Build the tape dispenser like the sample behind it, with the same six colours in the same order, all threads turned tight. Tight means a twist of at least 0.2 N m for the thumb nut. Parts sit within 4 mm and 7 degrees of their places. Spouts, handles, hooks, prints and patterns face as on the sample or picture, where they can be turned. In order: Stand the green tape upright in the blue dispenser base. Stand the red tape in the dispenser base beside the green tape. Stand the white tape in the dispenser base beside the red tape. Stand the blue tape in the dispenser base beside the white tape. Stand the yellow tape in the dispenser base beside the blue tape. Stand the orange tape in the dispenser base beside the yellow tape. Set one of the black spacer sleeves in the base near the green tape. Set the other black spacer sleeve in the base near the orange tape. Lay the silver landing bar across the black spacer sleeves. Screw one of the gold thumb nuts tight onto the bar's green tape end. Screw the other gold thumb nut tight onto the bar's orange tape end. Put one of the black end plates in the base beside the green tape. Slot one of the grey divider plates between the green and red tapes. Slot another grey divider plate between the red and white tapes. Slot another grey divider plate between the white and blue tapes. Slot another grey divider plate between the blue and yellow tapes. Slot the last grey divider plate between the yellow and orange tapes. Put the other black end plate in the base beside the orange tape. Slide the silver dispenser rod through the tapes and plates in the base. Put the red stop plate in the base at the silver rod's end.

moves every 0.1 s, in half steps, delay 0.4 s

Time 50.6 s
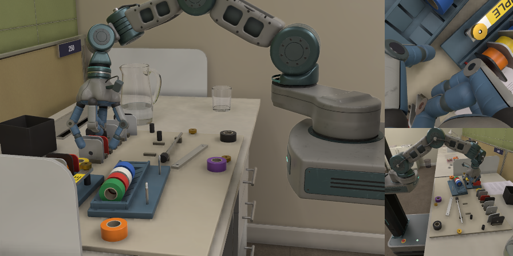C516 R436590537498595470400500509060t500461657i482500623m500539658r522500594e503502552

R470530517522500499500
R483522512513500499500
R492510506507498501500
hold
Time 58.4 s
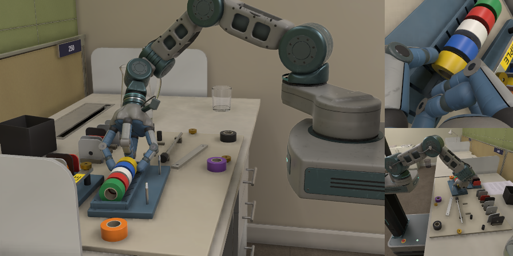C516 R457601525495573432400500508049t500467658i482500623m500534658r522500594e509510565

Rt500507500m500498501
hold
hold
Rm500499500
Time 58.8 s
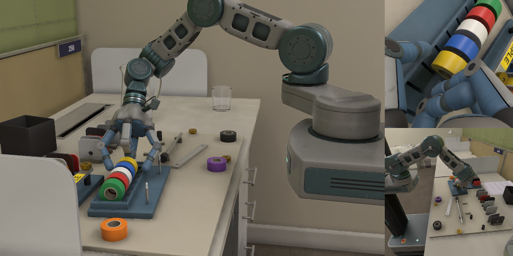C516 R457601525495573432400500508069t500454658i482500623m500541657r522500594e509510565

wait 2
R502456510
R502420510504500498500
R502434469514500498500e526438460
R502474414527498497500e521438419
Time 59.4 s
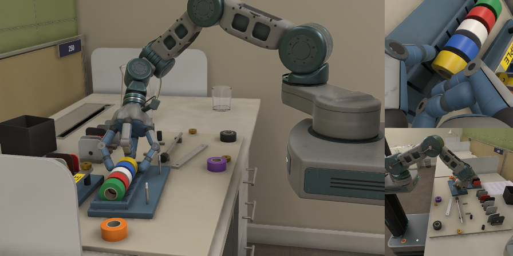C516 R457601525495573432400500508060t500461657i482500623m500539658r522500594e509510565

R502494385534498498500
R504498385536500497500
R506498388536502497500
R502498385536500497500
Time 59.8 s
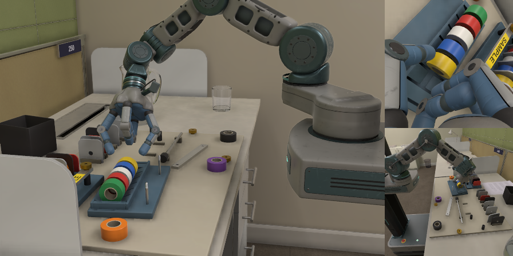C516 R458591524495576435400500508060t500461657i482500623m500539657r522500594e513501562

R502498385536500497500
R502498385536500497500
R504498385536500497500e490498391
R503502387536500497500e482512388
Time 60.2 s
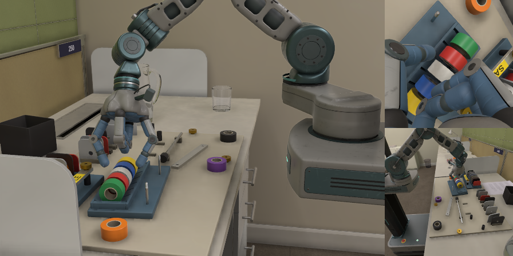C516 R458590501497590456400501508060t500461657i482500623m500539657r522500594e515490540

R502518405530500498500e478520400
R503532427523500499500e479526417
R502530454517502499500
R501518471509500500500
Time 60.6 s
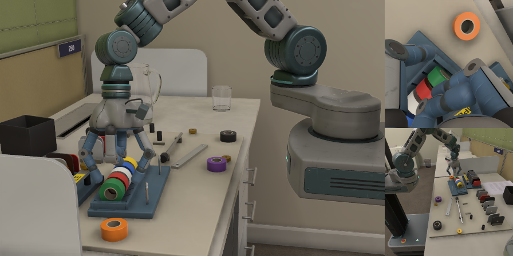C516 R459590478499598480400501508060t500461657i482500623m500539657r522500594e513487517

R499508487504500500500
R499502498
R500500500
hold
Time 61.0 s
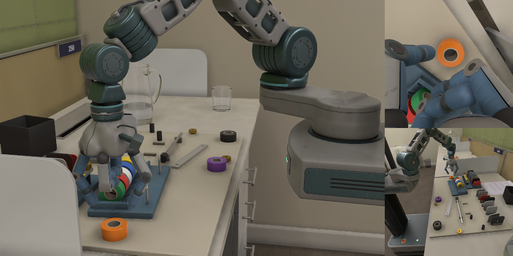C516 R460595462501600498400501509060t500461657i482500623m500539657r522500594e509492499

R500504500
R501528502
R501550502
R501548502
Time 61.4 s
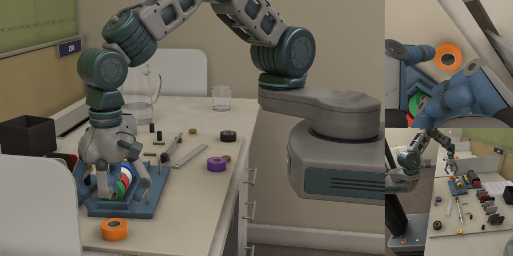C516 R460596460501600500400501509060t500461657i482500623m500539657r522500594e508493497

R500534500499500503500
R500522500
R501516502
hold
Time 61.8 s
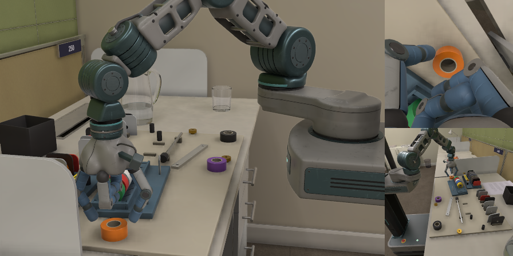C516 R460603460501600500400501509060t500461657i482500623m500539657r522500594e507495496

hold
hold
Rt500507500m500493500
hold
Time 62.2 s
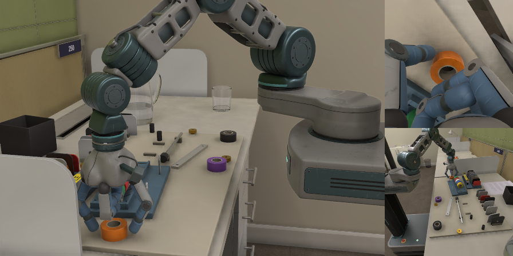C516 R460608460500600500400500509060t500461657i482500623m500539657r522500594e505498495

Rt500505500m500495500
Rt500502500
Rt500503499m500496499
Rt500504499m500495499
Rt500504499m500493499
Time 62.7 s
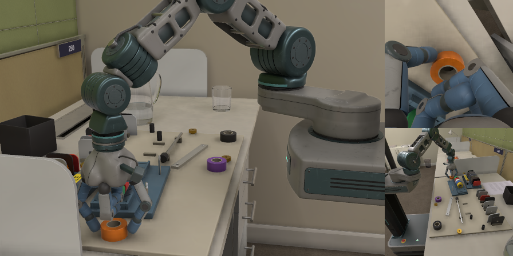C516 R460607461500600500400500509050t500466658i482500623m500535658r522500594e505498495

Rt500505499m500492498
Rm500491498
Rm500491497
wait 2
R501456502
R500412509497500499500
R501398532491500500500
R500416559485500500500
R499450588477500501500
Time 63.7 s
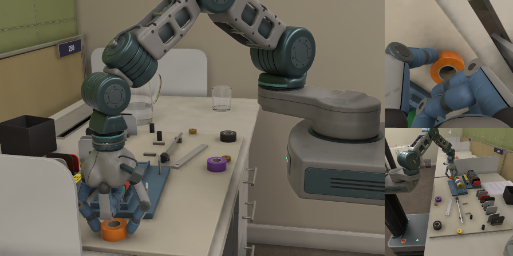C516 R460607461500600500400500509047t500467658i482500623m500533658r522500594e505498495

R498480606470500502500e527486606
R498496615468500501500e524498610
R498500616468500501500
R498502616469500503500
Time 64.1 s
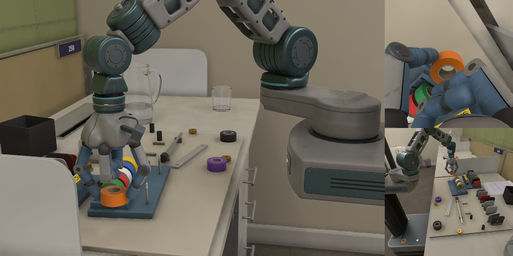C516 R460589467499600494400500509047t500467658i482500623m500533658r522500594e512487505

R498502616469500503500
R498502616466500502500
R496502615466500502500
R498504615469500503500
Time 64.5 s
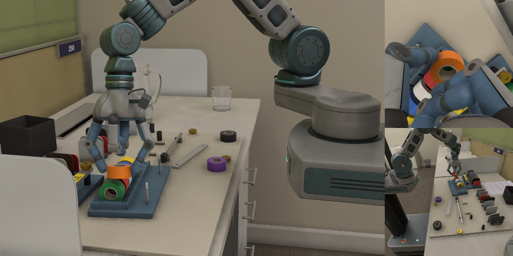C516 R459587489497596473400500509047t500467658i482500623m500533658r522500594e517485527

R498504610470500502500
R500516594472500501500e485568590
R498528575478500501500
R500528550486500502500
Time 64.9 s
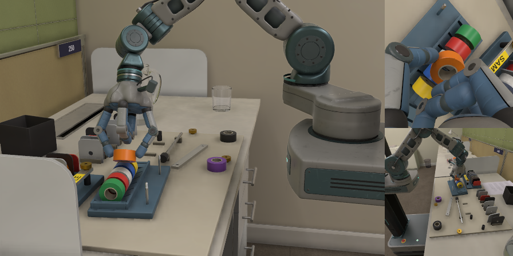C516 R459587513496587451400500509047t500467658i482500623m500533658r522500594e517490548

R499518529492500501500
hold
R499502503
R500500500500500500500
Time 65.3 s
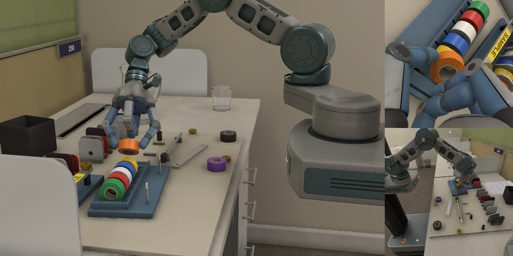C516 R458589533494576435400500509047t500467658i482500623m500533658r522500594e515503567

R500500500
R500502500
R500516500
R500530500
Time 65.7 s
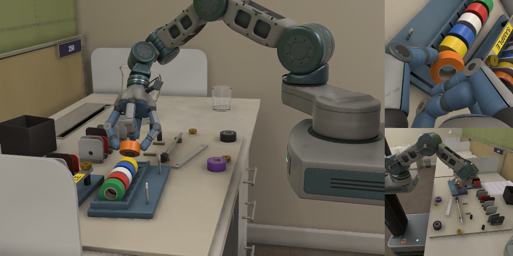C516 R458592537494573432400500509047t500467658i482500623m500533658r522500594e514507570

R498532501
R500524500
R501510508500500500500
R503502516
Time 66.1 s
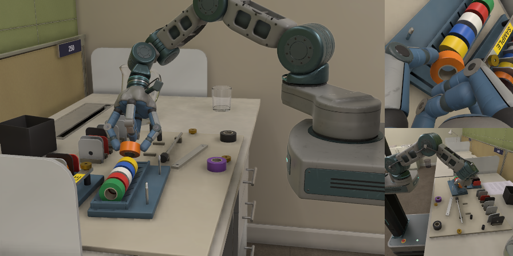C516 R458593537494573432400500509047t500467658i482500623m500533658r522500594e513508570

R501504523
R501506523
R502508521
R501510517
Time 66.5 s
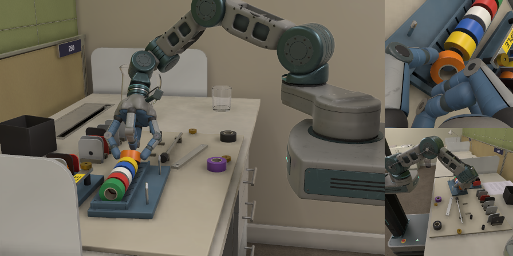C516 R458598537494573432400500508047t500467658i482500623m500533658r522500594e512511571

R500508511
hold
hold
R500492500
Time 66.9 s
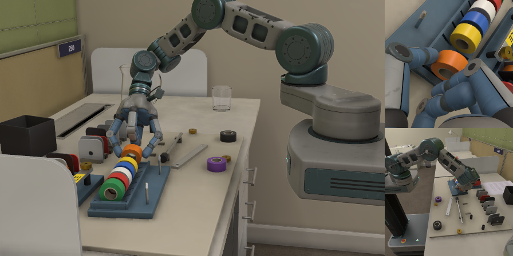C516 R459599542494573432400500509047t500467658i482500623m500533658r522500594e513512574

R499484498
R498484481
R497490464500498500500
R495498454
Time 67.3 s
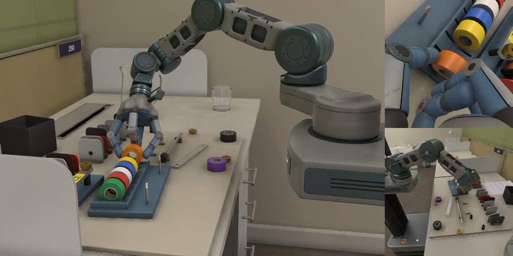C516 R459599543494573432400500508047t500467658i482500623m500533658r522500594e512513574

R497504458
R499514472
R500520491e497516499
R500522500
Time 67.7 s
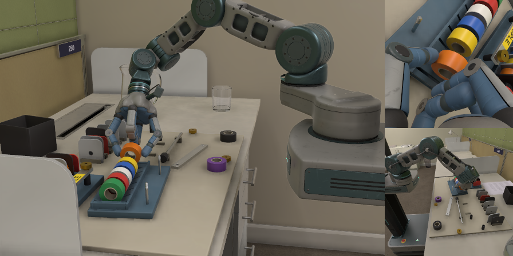C516 R458597538495573432400500508047t500467658i482500623m500533658r522500594e512511572

R501518502
hold
hold
hold
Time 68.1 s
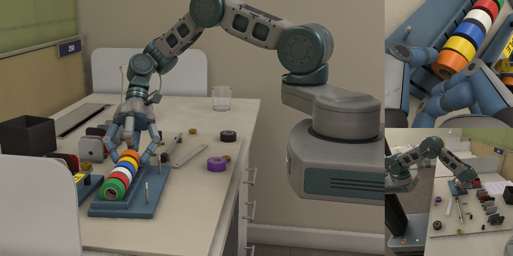C516 R458600534495573432400500508047t500467658i482500623m500533658r522500594e511511569

Rt500489500m500508500
Rt500483499m500510500
Rt500483499m500510500
Rt500498500m500504500
Rt500507500m500499500
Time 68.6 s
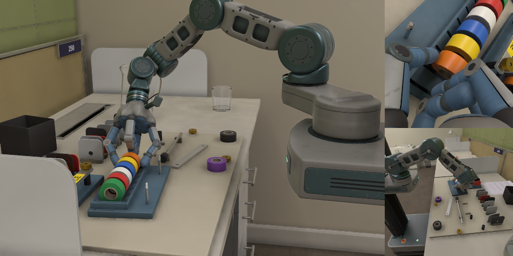C516 R458602534495573432400500508047t500467658i482500623m500533658r522500594e511512570

Rt500510500m500497500
hold
hold
hold
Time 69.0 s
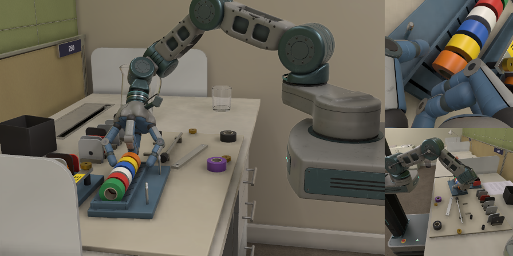C516 R458602534495573432400500508073t500451657i482500623m500542658r522500594e511512570

hold
R500458511
R501420522
R502436519
hold
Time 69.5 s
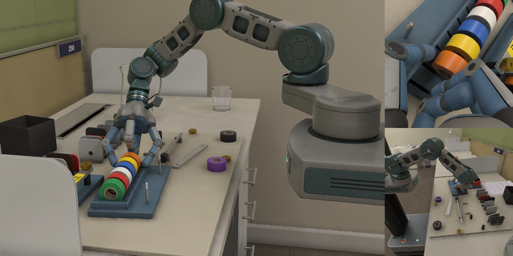C516 R458602534495573432400500508060t500461657i482500623m500539658r522500594e511512570

R500498500
hold
R502500505503498501500t500506500i512500516m500493500r490500535
R506504539512492503500t500512500i540500535m500487500r455500563
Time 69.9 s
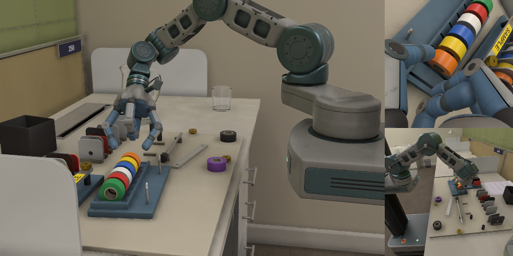C516 R458591537494573432400500508060t500461657i482500623m500539658r522500594e513506570

R511506576523488507500t500512500i538500531m500487500
R516506596528484510500t500509500e531498517
R516506598530482509500t500506497i495500498m500489495r483500515
R516506596530482509500t500504500i503500501m500496500r491500505
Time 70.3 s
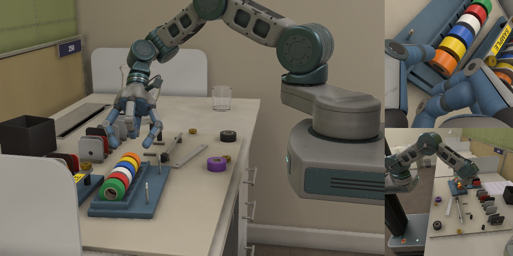C516 R458591537495574433400500507057t500462657i484500626m500538658r523500597e513506570

R516506596531482506500t500507497i490500495m500488495r508500496
R516506598531482506500t500515493i480500488m500478488r520500488
R516506596531482506500t500500501i501500500m500499500r500500499
R516506596530482504500t500502500i497500499m500496499r503500499e530518504
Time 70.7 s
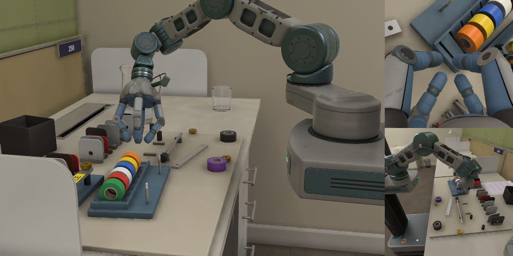C516 R461592556496584447400493496030t500475657i519500656m500524657r482500655e519506573

R516508596532480503500t500493504i513500506m500510505r487500506
R516508598531480502500
R516506596531480502500
R513506586529482501500t500498501m500504502
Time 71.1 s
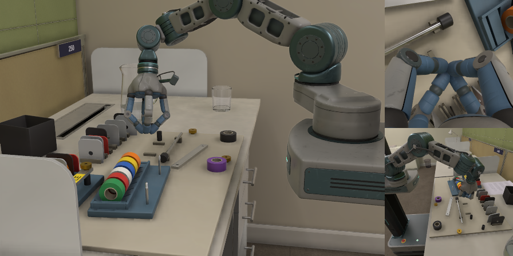C516 R465594576498594465402491481009t500485653i509500651m500513652r490500651e525506575

R512506573526486500500
R508506553520490500500
R504504533513492501500
R502502514
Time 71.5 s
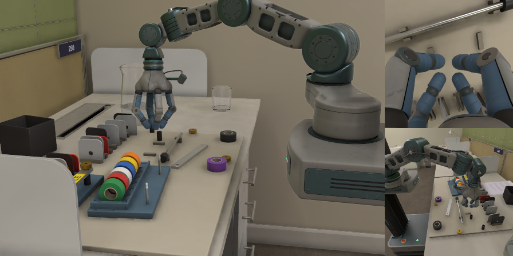C516 R468596598500599485406495465024t500479657i521500657m500521657r479500657e530511576

hold
hold
hold
R498520501e498516501
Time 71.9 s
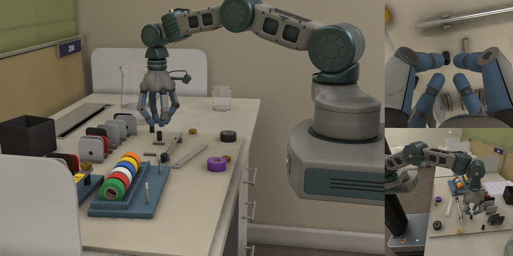C516 R471597610500600499410499457026t500478657i522500657m500523658r478500657e531514575

R498536501e498524501
R498540501
R500530500
R500520500
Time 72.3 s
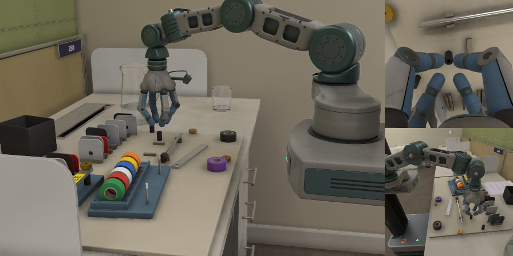C516 R470597610500600500410500457026t500478657i522500657m500523658r478500657e531514575

R500514500
R500508500
hold
hold
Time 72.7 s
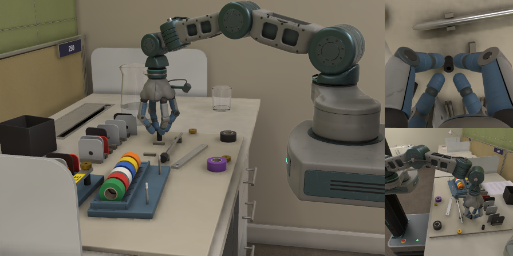C516 R470604610500600500410500457026t500478657i522500657m500523658r478500657e530519575

hold
Rt500504500i496500500m500495500r504500500
hold
Rt500505500i495500500m500494500r504500500
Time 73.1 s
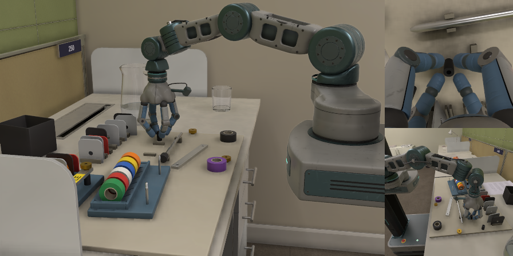C516 R470606610500600500410500457026t500478657i522500657m500523658r478500657e530520575

Rt500505500i495500500m500494500r504500500
Ri496500500m500496500r504500500
Rt500502499i496500499m500496498r504500499
Rt500505496i491500495m500490494r508500495
Rt500509495i486500492m500484491r514500492
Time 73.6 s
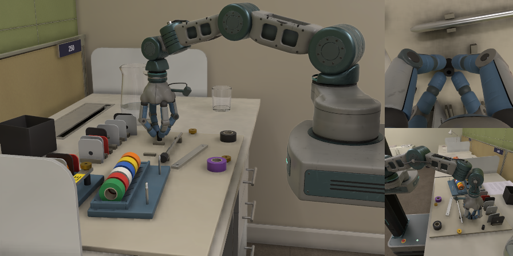C516 R470606610500600500410500457018t500482657i518500657m500518658r481500657e530520575

Rt500509495
Rt500506497i490500494m500489494r509500495
hold
hold
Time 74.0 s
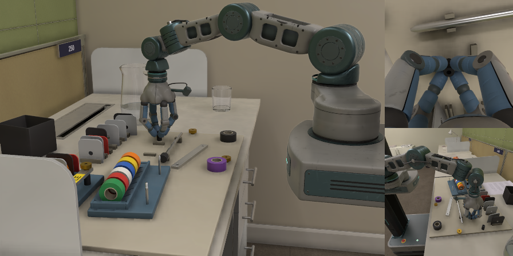C516 R470606610500600500410500457012t500484657i515500657m500515657r484500657e530520575

R500460485i490500495
R500426465
R503436431m500488494r510500495e524456461
R503472403
